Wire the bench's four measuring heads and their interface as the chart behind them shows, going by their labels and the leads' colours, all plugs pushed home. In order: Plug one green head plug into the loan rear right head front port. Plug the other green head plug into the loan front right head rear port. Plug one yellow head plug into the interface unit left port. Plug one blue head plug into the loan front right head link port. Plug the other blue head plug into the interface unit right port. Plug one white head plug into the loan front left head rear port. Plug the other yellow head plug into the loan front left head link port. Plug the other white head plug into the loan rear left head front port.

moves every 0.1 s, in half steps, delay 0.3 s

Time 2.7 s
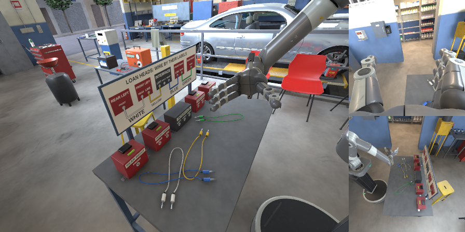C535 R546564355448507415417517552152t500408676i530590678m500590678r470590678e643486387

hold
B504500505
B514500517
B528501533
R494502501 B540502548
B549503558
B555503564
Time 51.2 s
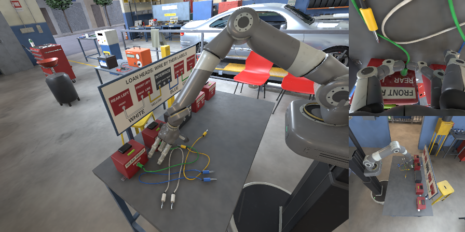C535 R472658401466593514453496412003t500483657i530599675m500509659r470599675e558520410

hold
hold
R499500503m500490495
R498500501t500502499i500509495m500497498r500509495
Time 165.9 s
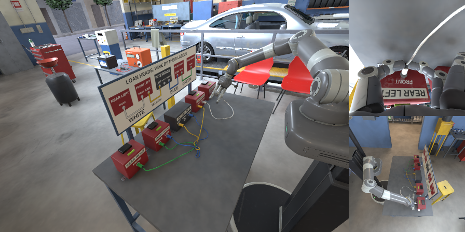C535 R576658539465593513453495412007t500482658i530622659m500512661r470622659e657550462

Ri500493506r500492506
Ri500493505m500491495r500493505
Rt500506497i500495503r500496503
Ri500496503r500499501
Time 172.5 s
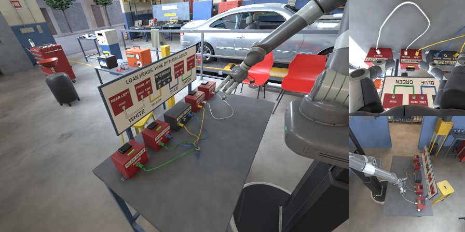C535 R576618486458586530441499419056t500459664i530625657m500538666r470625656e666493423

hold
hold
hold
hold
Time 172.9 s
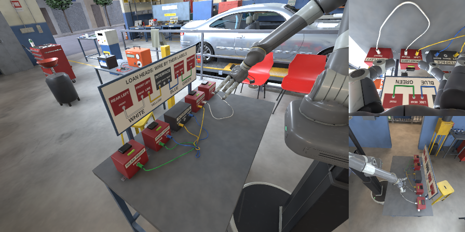C535 R576618486458586530441499419056t500459664i530625657m500538666r470625656e666493423

done
